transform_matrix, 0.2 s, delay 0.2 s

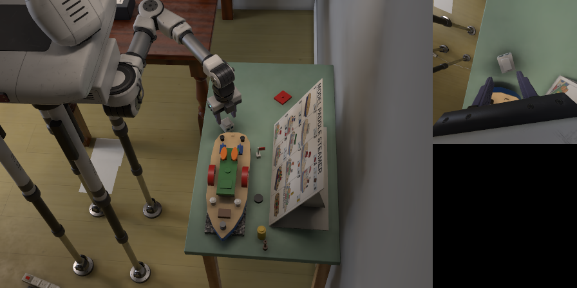R 549 125 87, 0 3 -100, 83 56 1, 50. Base. Camera 736 -1012 1528, -12 57 -81, 99 10 -7
matrix: -0.564 0.826 -0.005 0.549 0.826 0.563 0.032 0.125 0.029 0.014 -0.999 0.087; gripper: 0.050
base: 0.000 0.000 0.000

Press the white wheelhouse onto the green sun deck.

matrix: -0.610 0.792 -0.008 0.548 0.792 0.610 0.002 0.144 0.007 -0.006 -1.000 0.060
